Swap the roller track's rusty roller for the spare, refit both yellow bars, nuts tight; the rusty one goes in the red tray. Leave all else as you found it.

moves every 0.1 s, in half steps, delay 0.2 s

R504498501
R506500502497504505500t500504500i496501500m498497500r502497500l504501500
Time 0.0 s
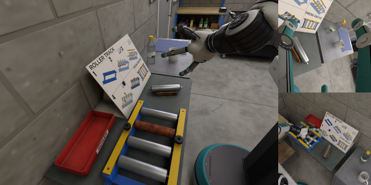C539 R541560383473550582595499532158t500410647i585472647m553573647r447573647l415472647e634463354

R508504502490510514500t500507500i493502500m496494500r504494500l507502500
R512512503480522528500t500510500i491503500m494492500r506492500l509503500
R517520505470536544500t500510500i491503500m494492500r506492500l509503500
R522524504464546553500t500508500i491503500m494492500r506492500l509503500
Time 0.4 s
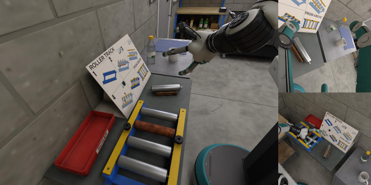C539 R542561383474553581596511524148t500418647i578474647m548566647r452566647l422474647e634463354

R525524500461550556500t500506500i490503500m494492500r506492500l510503500
R523522498460554558500t500505500i490504500m494491500r506491500l510504500
R521522497460558558500t500506500i490504500m494491500r506491500l510504500
R520520495461560556500t500507500i490503500m494491500r506491500l510503500
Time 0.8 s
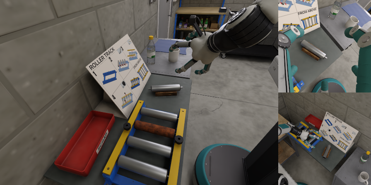C539 R547567382478565573584551481125t500428647i566478647m541556647r459556647l434478647e638462356

R520520495461560554500t500507500i489503500m493491500r507491500l511503500
R518518494464562553500t500508500i489503500m493491500r507491500l511503500
R517516492464566551500t500508500i489504500m493491500r507491500l511504500
R515516491463568548500t500509500i495502500m497496500r503496500l505502500
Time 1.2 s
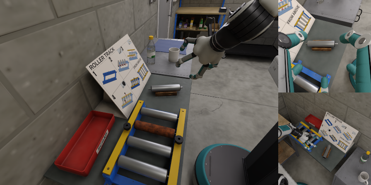C539 R550571381479574564546565439104t500435647i555482647m534547647r466547647l445482647e641461357

R515514491463568548500t500508500i495502500m497496500r503496500l505502500
R513512489465570547500t500509500
R511510488464572544500t500505500
R509508490464574544500t500505500
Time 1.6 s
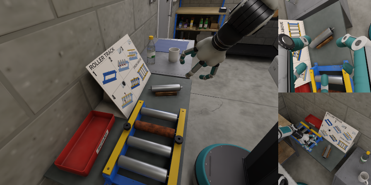C539 R553576378480584551477547415084t500447647i546485647m529540647r471540647l454485647e645460359

R509506490464576542500t500504499i494502499m496495499r504495499l506502499
R507506489463576540500t500509498i487504497m492489497r508489497l513504497
R505504489463576538500t500501500i501500500m501500500r499500500l499500500
R505502489463578538500i505498501m503504501r497504501l495498501
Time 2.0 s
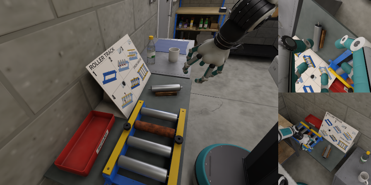C539 R554578375479589541429515431075t500453646i543486647m526536647r474536647l458486647e648460360

R503502488462578536500
R501500490462578534500
R500498492461580531500i501500500l499500500
R500496492459580531500
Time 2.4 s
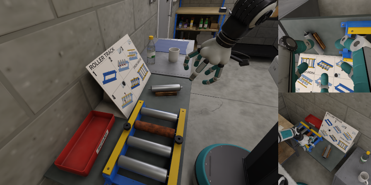C539 R555578372474592530404478484077t500453647i544486647m527537647r473537647l456485647e651459361

R498494493459580531500
R498492493459582529500
R497492495458582526500
R495490497456580526500
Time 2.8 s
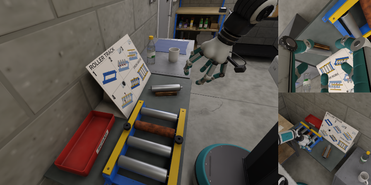C539 R554578369467592519426462556077t500453647i545486647m528538647r472538647l455486647e656459361

R494488498456580526500
R494486498455580523500
R494486500453580523500
R493484502451580522500
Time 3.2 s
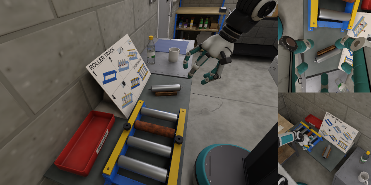C539 R552575368458590511480479596078t500453647i545486647m528538647r472538647l455486647e660459361

R493482504451580522500
R492482506449580520500
R492482508447578519500
R491480510449576520500
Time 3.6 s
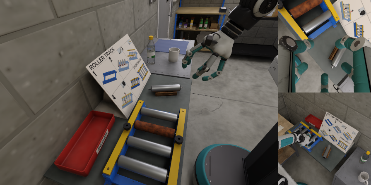C539 R549572369449586506540517590078t500453647i545486647m528538647r472538647l455486647e664459361

R493480513449572520500
R495484511457558516500
R498488508470540511500
R498492506484522506500
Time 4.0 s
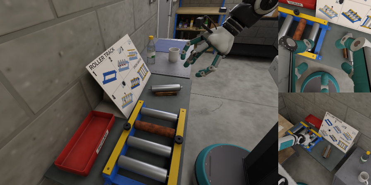C539 R547568370441581505570548552078t500453647i545486647m528538647r472538647l455486647e667459361

hold
hold
hold
hold
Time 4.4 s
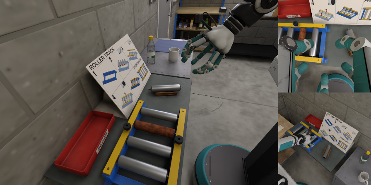C539 R547567371439579505575555537078t500453647i545486647m528538647r472538647l455486647e668459361

hold
R503498503
hold
R503498503
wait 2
B500501500
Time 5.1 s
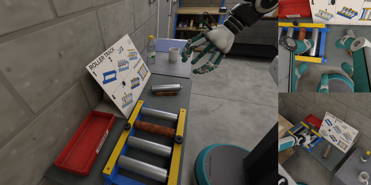C539 R547567371439579505575555537078t500453647i545486647m528538647r472538647l455486647e669459361

B503508501
B508519502
B513532503
B517543504
B520551505
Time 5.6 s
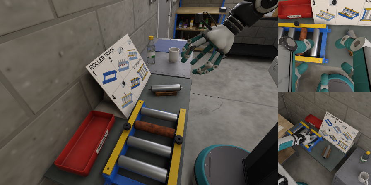C539 R544567367439579504574556537078t500453647i545486647m528538647r472538647l455486647e663459355

B523556506
B523558506
B523556506
B521552505
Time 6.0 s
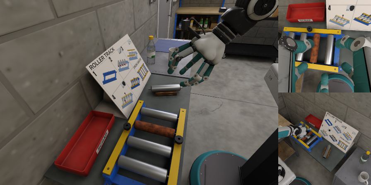C539 R529567350439579504574556538078t500453647i545486647m528538647r472538647l455486647e650459341

B518545504
R505498505 B514536503
B510524503
B504511502
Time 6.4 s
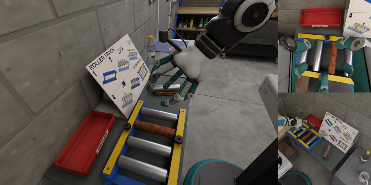C539 R510567328439579503574555539078t500453647i545486647m528538647r472538647l455486647e631459320

hold
hold
hold
hold
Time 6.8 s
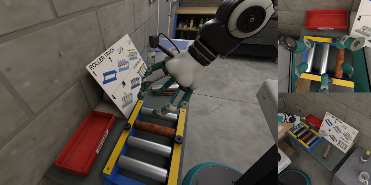C539 R507567324439579503573555540078t500453647i545486647m528538647r472538647l455486647e630459318

hold
hold
hold
hold
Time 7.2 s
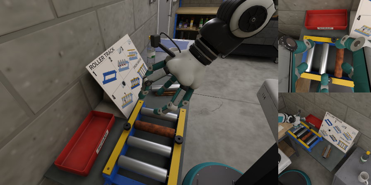C539 R508567324439579502573555540078t500453647i545486647m528538647r472538647l455486647e629459318

R501506502e500508500
R501522502e500522500
R501538502e498536499
R501548502e496542501
R502550501e494542500
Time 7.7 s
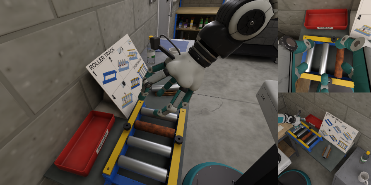C539 R508569324439579502573555540078t500453647i545486647m528538647r472538647l455486647e629461318

R502544501e498542499
R501536502e504542499
R501522502e511540499
hold
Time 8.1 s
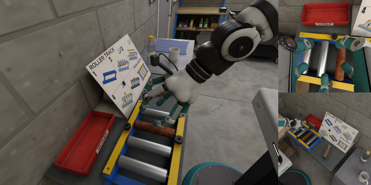C539 R508581324439579502573555540078t500453647i545486647m528538647r472538647l455486647e628473318

hold
hold
hold
hold
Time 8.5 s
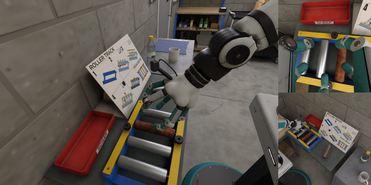C539 R508583324439579502573556540078t500453647i545486647m528538647r472538647l455486647e630475318

R510508501498502493500t500503500i497501500m498497500r502497500l503501500
R519514499496504484500t500507500i493502500m496494500r504494500l507502500
R528524497496506474500t500510500i491503500m494492500r506492500l509503500
R536532495494508466500t500510500i489503500m494491500r506491500l510503500
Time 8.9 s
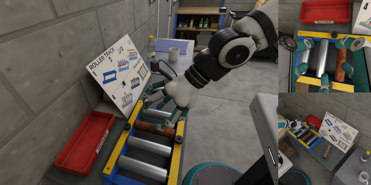C539 R509584324442581502576553538074t500455647i543486647m527537647r473536647l457486647e629475318

R543536495494508461500t500510500i489503500m493491500r507491500l511503500
R543538495494510459500t500506500i494502500m496495500r504495500l506502500
R543538493494510459500t500505500i495502500m497496500r503496500l505502500
R541538492496510462500t500508497i489504496m493491496r507491496l511504496
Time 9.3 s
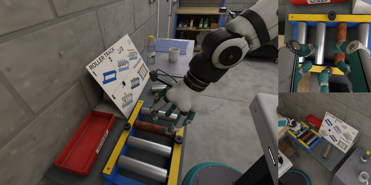C539 R517591322464593501589534532049t500468647i531490647m519526647r481526647l469490647e622475319

R538534496496508466500t500501500i498501500m499498500r501498500l502501500
R532528496497508470500
R523520498500506477500r498503501
R516512500500504485500m501502500
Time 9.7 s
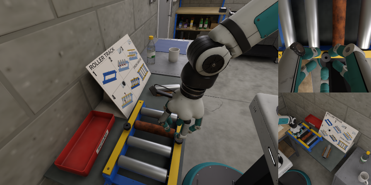C539 R526600321491600500596509525037t500473646i525492646m515521646r485521646l475492646e612475319

R510506501
R506500502499500498500
hold
hold
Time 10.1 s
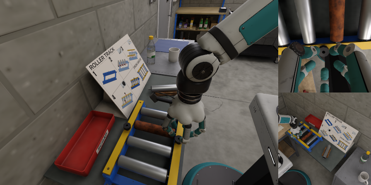C539 R529602320500600500598500522042t500471647i527491647m517523646r483523646l473491647e609476319

R498514499t500501500i499500500m500499500r500499500l501500500
R498528499
R500538500
R501538502
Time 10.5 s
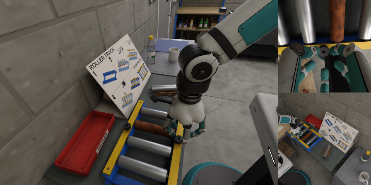C539 R529604320500600500597500522041t500471647i527491647m517523646r483523646l473491647e606476319

R501532502
R501522502
R504512501
hold
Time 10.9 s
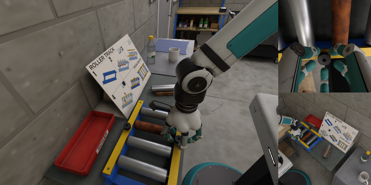C539 R529611320500600500597500522040t500472647i526491647m517523646r483522646l473491647e601477319

hold
hold
Rt500504500i496501500m498498500r502498500l504501500
Rt500507500i493502500m496495500r504495500l507502500
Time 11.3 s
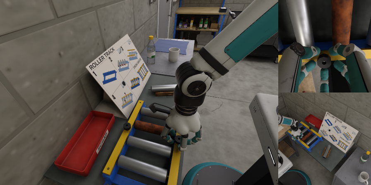C539 R529613320500600500597500522040t500472647i526491647m517523646r483522646l473491647e600477319

Rt500510500i495502500m494493500r506493500l510503500
Rt500505500i494502500m497496500r503496500l506502500
Rt500500499i494502499m497496500l501500499
Rt500505498i495502498m497496498r503495498l507502497
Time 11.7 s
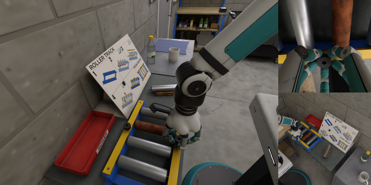C539 R529613320500600500597500522027t500479648i520493647m513518647r487518647l480493648e600477319

Rt500512494i487504492m492488492r509487492l517505491
Rt500517492i482506489m489484489r513483488l522507487
R501498502500476500500
R501498502500434500500t500515492m489486490r512484489l521507488
R501498502500404500500t500516491i481505488m487484488r513482487l523507486
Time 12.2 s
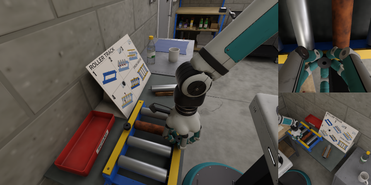C539 R529613320500600500596500529024t500480647i518495646m512516646r488517646l481494647e600477319

R503498503499394502500t500518490i478506486m486482486r515480485l525508484
R503498503499394502500t500520489i476507484m485480484r517478483l528509482
R503498503500394500500
R501496502500392500500l527509482
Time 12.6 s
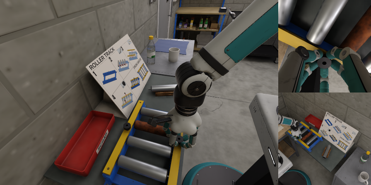C539 R529613320500600500560500580024t500480647i518494646m511516646r487516646l481494647e600477319

R501496502500392500500
R501498502502394501500
R501498502502394501500
R501496504500392500500
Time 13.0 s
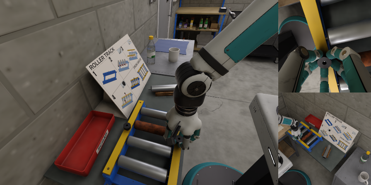C539 R529613319500600500476500597023t500480647i518495646m512515646r488516646l481494647e600477319

R501496504500392500500
R501498504499394502500
R501496504499394502500i475506484m484481484r516480484
R501496504500392500500
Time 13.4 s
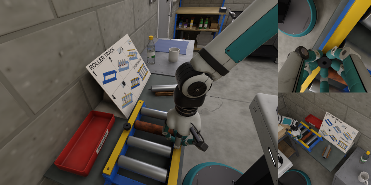C539 R529613319500600500419500559023t500480647i518495646m512515646r488516646l482493647e600477319

R501498504500392500500
R501496504500394500500
R501496504500394500500
R499496502499392502500
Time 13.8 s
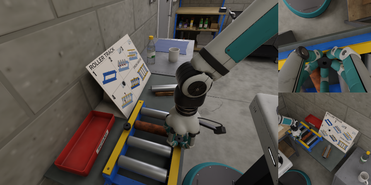C539 R529613319500600500401500484023t500481647i519495646m512516646r488516646l482494646e600477319

R499496502499392502500
R499496502499394502500
R499496502502394501500
R501496502502394501500
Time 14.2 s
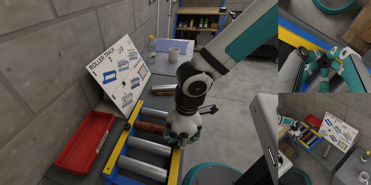C539 R529613320500600500442500418023t500481647i519495646m512516646r488516646l482494646e600477319

R501496502500394500500i475505484m482480484r516479484l526508484
R501496502498394499500
R501496502500394500500
R501498502499394502500
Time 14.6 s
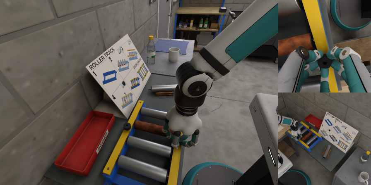C539 R529613320500600500527500404024t500481647i518495646m512516646r488517646l482494647e600477319

R501498502499394502500
R501496502500394500500
R501496502500404500500
R501498502500442500500i475504484m483480483r518479482l527508482
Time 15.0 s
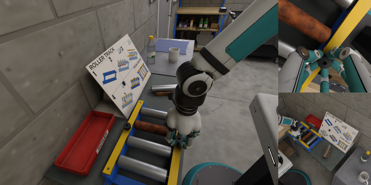C539 R529613320500600500587500451024t500481647i518495646m512516646r488517646l481494647e600477319

hold
hold
Rt500518489i477505485m483481484r516480484l525508483
R501498502500502500500t500509496i488502494m491490494r508490494l513504494
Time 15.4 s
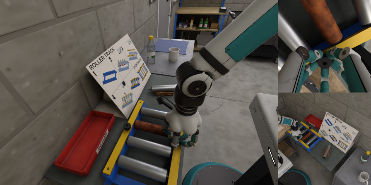C539 R529613320500600500597500475024t500481647i518494646m512516646r488517646l481495647e600477319

R501496502500506500500t500499500i500501500m499500500r500499500l500499500
R501498502500508500500i501500500m500501500r499500500
R502498501500514500500l500499499
R502498501500546500500t500500499i500500499m500500499r500500499
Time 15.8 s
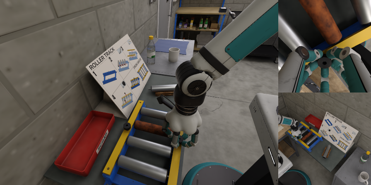C539 R529613320500600500596500473027t500479647i519494647m513517647r487518647l479494648e600477319

R502500501500580500500t500499499i501499499m500501499r500500499l499499499
R504500501500598500500t500496499i504499499m501503499r498503499l497498499
R502498501500604500500t500496500i504499500m501503499l496498500
R501498502500606500500m501502500l497499500
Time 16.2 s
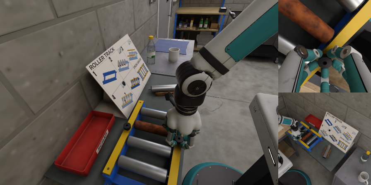C539 R529613320500600500570500429030t500478646i521493646m514519646r486520646l478493647e600477319

R501498502500606500500r499500501
R504500501500606500500m500500501
R502498501500606500500
R502498501500606500500
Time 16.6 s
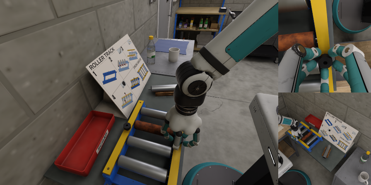C539 R529613320500600500499500400035t500475646i524492646m515521646r485521647l475492647e600477319

R502498501500604500500
R502500501500604500500
R501500502500606500500l501500500
R501498502500606500500
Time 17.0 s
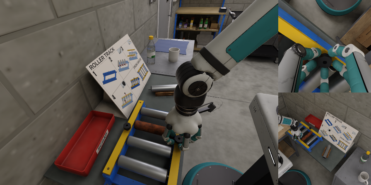C539 R529613319500600501429500430035t500475646i524492646m515521647r485521647l475492647e600477319

R502498501498606499500
R502498501500606500500
R503500503500606500500
R504500501499606502500
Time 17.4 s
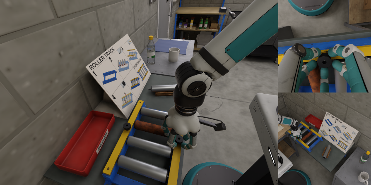C539 R529613320500600500400500502035t500475646i524492646m515521647r485521647l476492647e600477319

R504498501499606502500
R502498501500606500500
R501498502500606500500
R501498502500606500500
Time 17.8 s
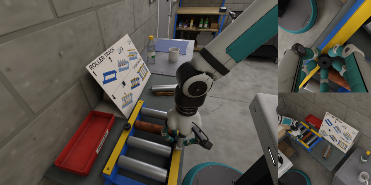C539 R529613319500600500431500572035t500475646i524492646m515521647r485521647l476492647e600477319

R502498501500606500500
R502498501500606500500
R502498501499606502500
R503498503499600502500
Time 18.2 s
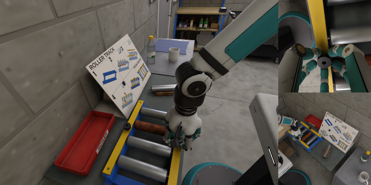C539 R529613319501600500493500600035t500475646i524492646m515521647r485521647l476492647e600477319

R503500503500566500500
hold
R502498501500504500500
R502498501
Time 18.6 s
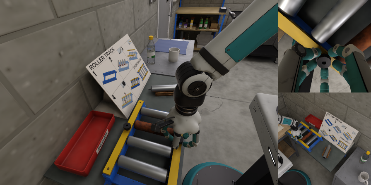C539 R529613320500600500550500587035t500475646i524492646m515521647r485521647l476492647e600477319

Rt500501500i500500501m499499500r501498500l501500500
R502498501500498500500t500504500i497501500m497496500r504495499l504501500
R502498501500496500500i496501500l505501500
R501498502500492500500t500504500i496502500m497496500r503496500l505502500
R501498502499488502500t500504500i496501500m500499500r501500500l500501500
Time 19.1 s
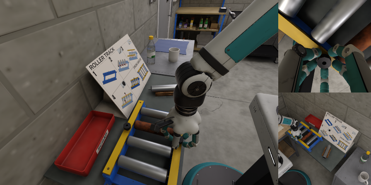C539 R529613319500600500550500587029t500477646i523493646m513519647r487518647l478493647e600477319

R501498502499458502500t500499500i496501500r500500499l500500499
R501500502500424500500t500502499i498501499m498496498r503496498l505502498
R502500501500404500500t500507497i492503496m493490495r508490495l512504495
R502498501500396500500t500512494i486504492m490486491r512486491l518506491
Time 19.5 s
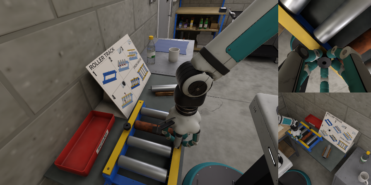C539 R529613319500600500536500593028t500479647i520494647m513518647r486518647l478493647e600477319

R501498502500394500500t500514493i483504490m489485490r513484489l519507489
R501498502500394500500
R501498502500394500500i484505491m488487490
R501498502500394500500r511485490
